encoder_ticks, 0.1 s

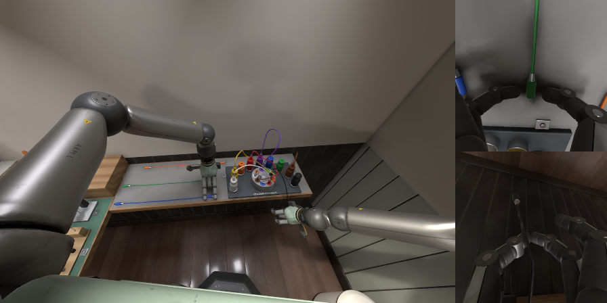R joints 64 58 -119 105 -6 -26 -6, 482 -242 733, 46 26 -85, -49 87 0, 0, tips 0 -9 145, 23 41 147, 0 6 145, -23 41 147. L joints 96 18 -127 85 -55 8 -13, 558 126 851, 0 0 -100, 99 15 0, 26, tips 0 23 129, 23 -103 129, 0 -21 130, -23 -102 130. Torso joints 785. Base. Camera 136 5 1513, 69 6 -72, 8 -100 0
2771,2708,693,3239,1979,1752,1980,0,0,-9,145,23,41,147,0,6,145,-23,41,147,3140,2247,601,3019,1420,2139,1903,26,0,23,129,23,-103,129,0,-21,130,-23,-102,130,785,0,0,2048

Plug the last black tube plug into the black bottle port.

2771,2708,693,3239,1979,1752,1980,0,0,-8,144,23,41,147,0,4,144,-23,42,147,3140,2247,601,3019,1420,2139,1903,25,0,22,129,23,-103,129,0,-20,131,-23,-104,127,785,0,0,2048
